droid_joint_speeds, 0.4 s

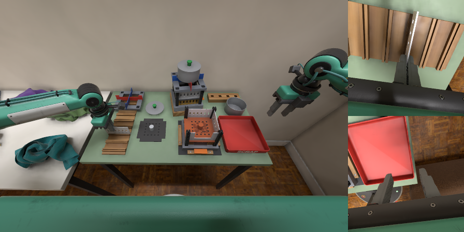R joints 102 79 -96 117 -86 94 -141, 472 -424 186, 1 0 -100, -1 -100 0, 48. L joints 84 64 -96 120 82 -82 -34, 481 302 61, 0 0 -100, -100 1 0, 1. Torso joints 570. Base. Head 0 50. Camera 131 0 577, 64 0 -77, 0 -100 0

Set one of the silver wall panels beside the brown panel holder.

[0.00, 0.00, 0.00, 0.00, 0.00, 0.00, 0.00, 0.56, -0.01, 0.01, 0.00, 0.01, -0.01, 0.01, 0.01, 1.00, 0.000, 0.000, 0.000, 0.000, 0.00, 0.00]
